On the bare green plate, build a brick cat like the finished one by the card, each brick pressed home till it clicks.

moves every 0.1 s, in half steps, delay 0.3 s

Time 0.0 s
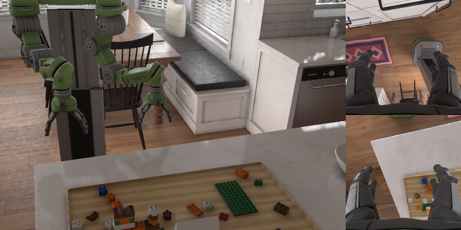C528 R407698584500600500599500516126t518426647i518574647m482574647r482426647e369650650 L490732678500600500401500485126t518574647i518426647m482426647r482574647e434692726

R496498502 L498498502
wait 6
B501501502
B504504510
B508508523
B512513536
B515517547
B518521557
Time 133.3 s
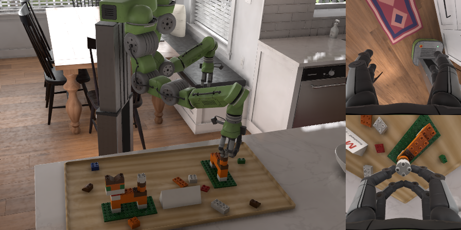C528 R567713574500600500552500585026t519480646i518521647m482506641r482495641e512671624 L562732791500600500480500402126t518574647i518426647m482426647r482574647e498693756

R498478500t500495500i500505500m500508501r500492501
R496462502t500493500i500507500m500515503r500485503
R492456502500496500500t500495501i500504500m500516504r500484504
R484454503500488500500t500499501i500501501m500513504r500487504
R466462503500476500500r500492503
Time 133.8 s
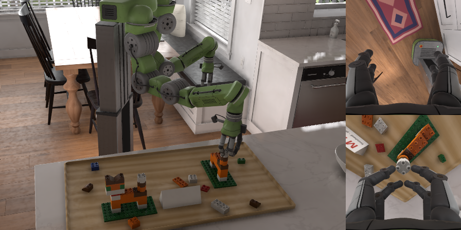C528 R568710574500600500552500585035t519475646i518526646m482511642r482489642e512670624 L562732791500600500480500402126t518574647i518426647m482426647r482574647e498693756

R446474506500464500500i500499500m500504501
R426498508500452502500
R414522509500442502500m500502500r500499500
R414554509500440502500r500499500
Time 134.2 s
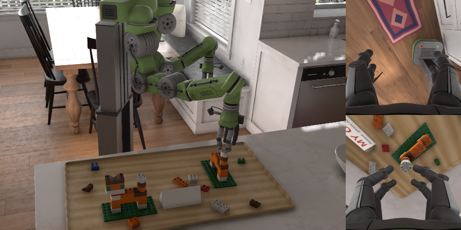C528 R563702574501600500541500591040t519472647i518528647m482526646r482474646e510664624 L563732791500600500480500402126t518574647i518426647m482426647r482574647e498693756

R422582508500444500500
R440600506500456500500
R458608503500470502500
R476600503500484502500
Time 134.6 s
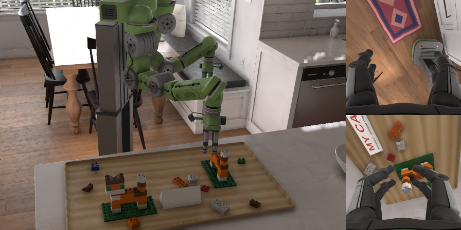C528 R546709576500600500501500600039t519472647i518528646m482528646r482473647e498666631 L562732791500600500480500402126t518574647i518426647m482426647r482574647e498693756

R490582502
R496552502
R496520500
hold
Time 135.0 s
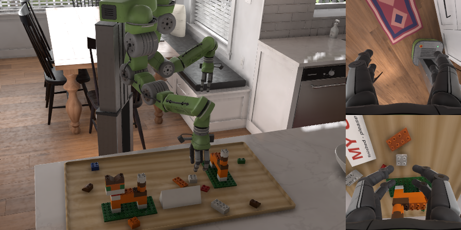C528 R538731577500600500481500598039t519472647i518528646m482528646r482473647e491678636 L562732791500600500480500402126t518574647i518426647m482426647r482574647e498693756

R498498502
hold
hold
hold
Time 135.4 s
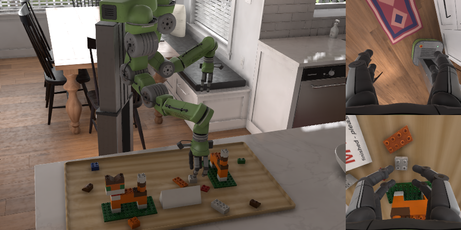C528 R538736576500600500481500598039t519473647i518528646m482528646r482473647e490681637 L562732791500600500480500402126t518574647i518426647m482426647r482574647e498693756

hold
R496510496500506500500
R492522492500510500500
R494530494500508500500
R496530498
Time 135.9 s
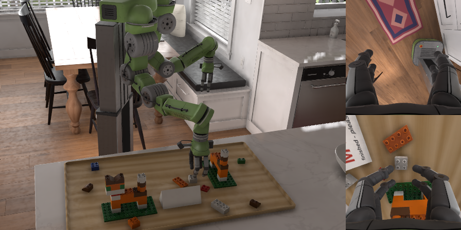C528 R538736576500600500482500598039t519473647i518528646m482528646r482473647e491681637 L563732791500600500480500402126t518574647i518426647m482426647r482574647e498693756

R498522500
R498512502
hold
hold
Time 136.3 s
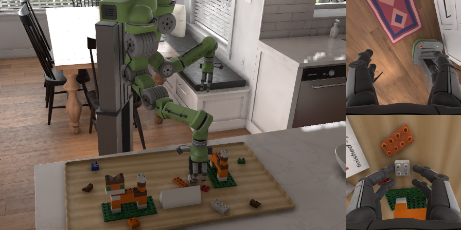C528 R537742575499600500487500599039t519473647i518528646m482528646r482473647e491684636 L562732791500600500480500402126t518574647i518426647m482426647r482574647e498693756

hold
Rt500506500i500495500m500495500r500506500
Rt500511500i500489500m500489500r500511500
Rt500512500i500488500m500489500r500512500
Rt500503499i500495499m500496499r500505499
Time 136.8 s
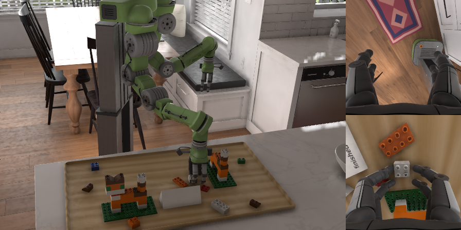C528 R537743576500600500487500599039t519473647i518528646m482528646r482473647e490685637 L562732791500600500480500402126t518574647i518426647m482426647r482574647e498693756

Rt500515492i500477489m500481491r500520490
R498500500t500528484i500460476m500466479r500534478
Rt500535480i500453469m500461473r500539472
Ri500455471m500472481r500527481
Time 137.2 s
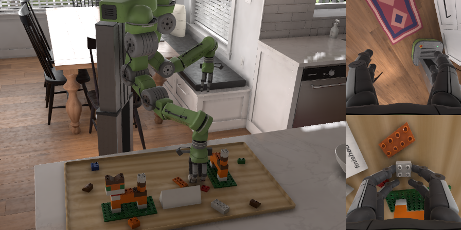C528 R537743575500600500487500599028t519479648i518523648m482518646r482483647e490685637 L562732791500600500480500402126t518574647i518426647m482426647r482574647e498693756

Rt499536480i500453470m500471481r500529481
R498496502
R498486502
R500470502
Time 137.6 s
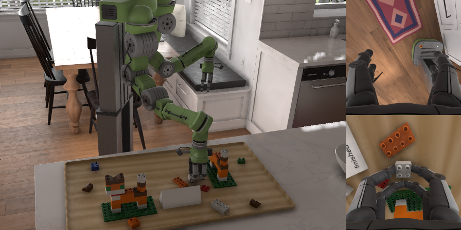C528 R537743575500600500487500599025t519480645i518521646m482506639r482496639e491685636 L562732791500600500480500402126t518574647i518426647m482426647r482574647e498693756

R500456504500494500500
R502446510500486500500
R509438518500474500500
R515434526500460500500
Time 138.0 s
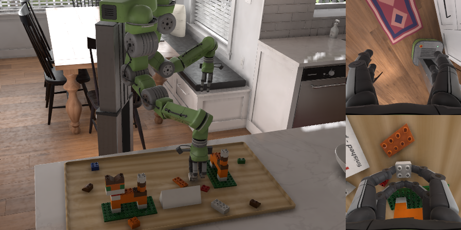C528 R537740575500600500486500599024t518481645i518521646m482506640r482497640e491684637 L562732791500600500480500402126t518574647i518426647m482426647r482574647e498693756

R519436533500448500500
R523438539500438500500
R525448543502434500500
R525460543502432500500
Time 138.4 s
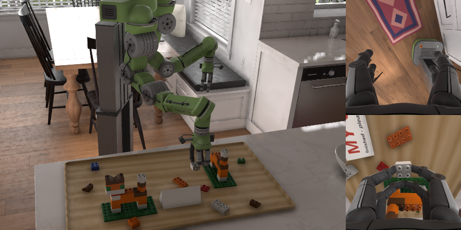C528 R539728579500600499468501595024t518481645i518521646m482506640r482497640e491678638 L562732791500600500480500402126t518574647i518426647m482426647r482574647e498693756

R523474541502432500500
R523484541500432502500
R525494541500432500500
R525502541502432500500
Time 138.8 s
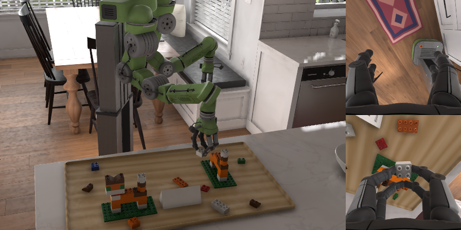C528 R545717588500600500428501570024t518481645i518521646m482506640r482497640e492673640 L562732791500600500480500402126t518574647i518426647m482426647r482574647e498693756

R523510541502434500500t501535481i499452470m500470480
R521514539500436500500i499452470
R519518535500444500500i499452470
R515520528500456500500i499452469r500529479
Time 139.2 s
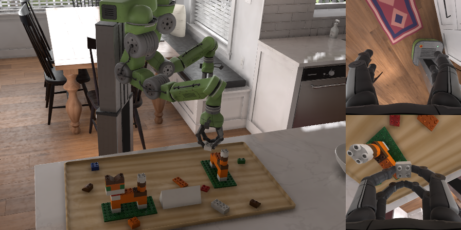C528 R551715596500600500403500526024t518481645i518521646m482506640r482497640e493673643 L562732791500600500480500402126t518574647i518426647m482426647r482574647e498693756

R511522518500470498500i499452469
R504520510500484498500i499452469
R500518506502494500500i499452469
R498514502i499452469
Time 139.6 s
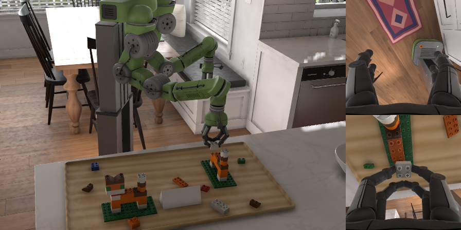C528 R555719604499600499401499485024t519481646i518521646m482506641r482496640e493674645 L562732791500600500480500402126t518574647i518426647m482426647r482574647e498693756

R498510500500500498500i499452469
R498508500i499452469
Ri499452469
R498500498500500500500i499452469
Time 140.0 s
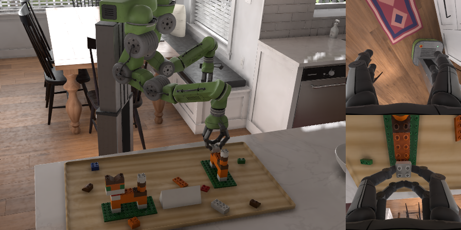C528 R556723605499600500403500477024t519481646i518521646m482506641r482496640e493676646 L562732791500600500480500402126t518574647i518426647m482426647r482574647e498693756

Ri499452469
Ri499452469
Ri499452469
Ri499452469
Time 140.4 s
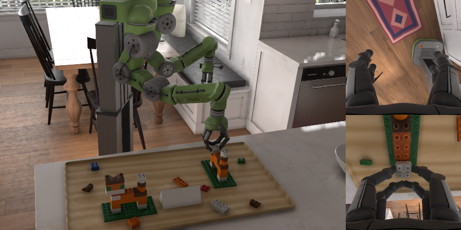C528 R556724605500600500403500477024t519481646i518521646m482506641r482496640e492677646 L562732791500600500480500402126t518574647i518426647m482426647r482574647e498693756

Ri499452469
Ri499452469
Ri499452469
Ri499452469
Ri499452469
Ri499452469
Ri499452469
Ri499452469
Ri499452469
Ri499452469
Ri499452469
Ri499452469
Ri499452469
R500500500i499452469
R502506496500498500500i499452469
R502508496i499452469e506510496
R500508498500498500500i499452469
R500504500i499452469
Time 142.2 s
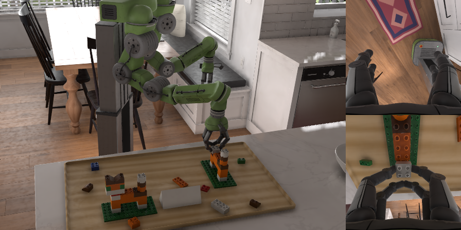C528 R556725605500600500403500477024t519481646i518521646m482506641r482496640e493677646 L562732791500600500480500402126t518574647i518426647m482426647r482574647e498693756

R498506500i499452469
R496510500i499452469
R496516500i499452469
R496522500i499452469
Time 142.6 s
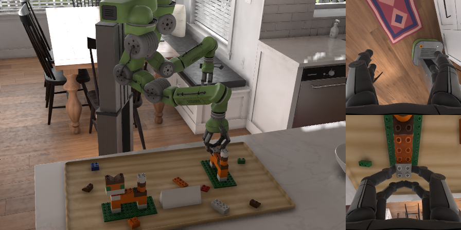C528 R557727604500600500403500476024t519481646i518521646m482506641r482496640e493679645 L563732791500600500480500402126t518574647i518426647m482426647r482574647e498693756

R496526500i499452469
R496518500i499452469
R498508500502500502500
R498504500
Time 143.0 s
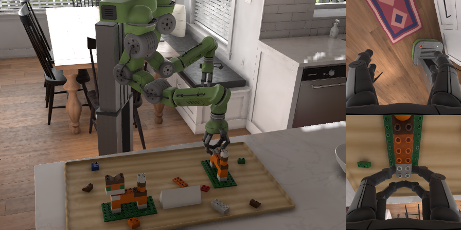C528 R557728604501600499403500476024t519481645i518521645m482506641r482496640e493680645 L562732791500600500480500402126t518574647i518426647m482426647r482574647e498693756

R498504500
hold
hold
R498500500t500527487i500461480m500476486r500523486
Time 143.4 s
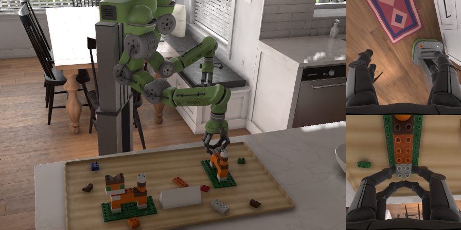C528 R557728604500600499403500476024t519481645i518521645m482506641r482496640e493680646 L562732791500600500480500402126t518574647i518426647m482426647r482574647e498693756

R498498500t500510497i500485496m500491496r500508496
Rt500499500i500500501m500500501r500500501
R498498500t500499500i500501500m500501500r500499500
R498498502t500498499i500501499m500501499r500499499
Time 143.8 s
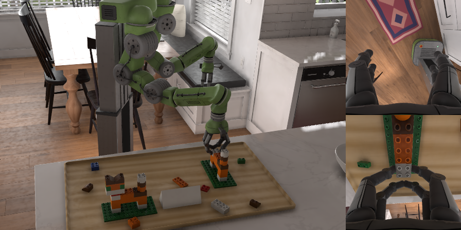C528 R557728604500600499403500476025t519481646i518521646m482506641r482496640e493680645 L562732791500600500480500402126t518574647i518426647m482426647r482574647e498693756

R498496500i500501499m500501499r500499499
R498490500t500495500i500505500m500508501r500492501
R498484500t500489501i500512500m500519504r500479504
R498480502t500488501m500522504r500476505
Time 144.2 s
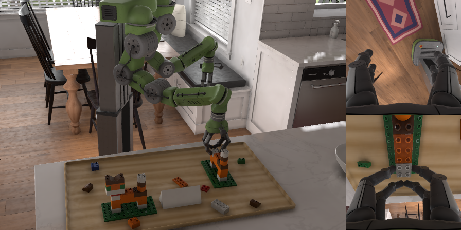C528 R557728604500600500403500476030t519478646i518524646m482508641r482494641e493680645 L562732791500600500480500402126t518574647i518426647m482426647r482574647e498693756

R496476502t500493501i500507501m500518504r500481504
R498476500i500502501r500489502
R498484500m500505501r500494501
R498490498i500499500
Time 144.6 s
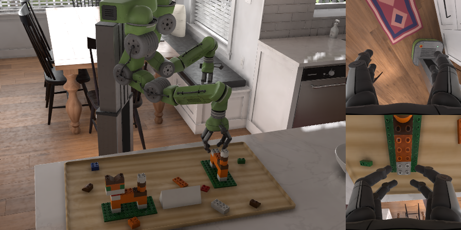C528 R557724604500600500403500476051t519467646i518534646m482526645r482474645e493678645 L562732791500600500480500402126t518574647i518426647m482426647r482574647e498693756

R498496500m500502500
hold
hold
Rt500499500
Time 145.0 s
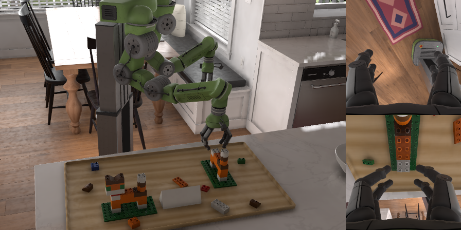C528 R557721604500600500403500476053t519466647i518535647m482533647r482466647e494676645 L562732791500600500480500402126t518574647i518426647m482426647r482574647e498693756

Rt500494501i500506501m500506501r500494501
Rt500481503i500518503m500519503r500481503
Rt500471502i500531501m500531501r500468501
Rt500468499i500533499m500533499r500467499
Ri500523497m500523497r500477497
Rt500488497
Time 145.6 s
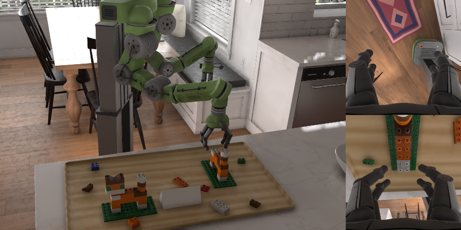C528 R557721604500600500403500476076t519454649i518545649m482545649r482455649e494676645 L562732791500600500480500402126t518574647i518426647m482426647r482574647e498693756

hold
Rt500499499
R498498500t500506500i500498500m500498500r500502500
R500492498500502500500t500514500i500492500m500492500r500508500
